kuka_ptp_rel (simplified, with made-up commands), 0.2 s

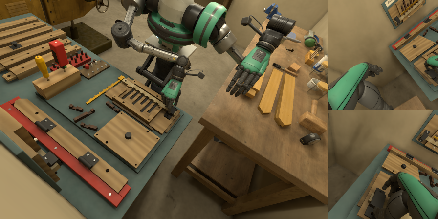R joints 71 -14 -90 88 26 -90 102, 363 265 880, 1 22 -98, 100 3 1, 31, tips 15 15 124, 15 78 125, 6 43 74, -10 40 66, -22 39 58. L joints -5 63 66 126 84 -111 12, 314 441 1141, 0 0 -100, -100 1 0, 96, tips 15 12 123, 21 -106 124, 4 -106 125, -13 -107 122, -28 -104 102. Torso joints 250. Base. Camera 907 410 1515, -61 -20 -77, -54 82 21

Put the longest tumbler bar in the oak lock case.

R: PTP_REL {A1 0.35, A2 -0.02, A3 0.64, A4 0.30, A5 0.33, A6 -0.53, A7 -0.37}
R: GRIP(30.6)
R: SET_little({little_x 0.3, little_y -0.2, little_z 0.9})
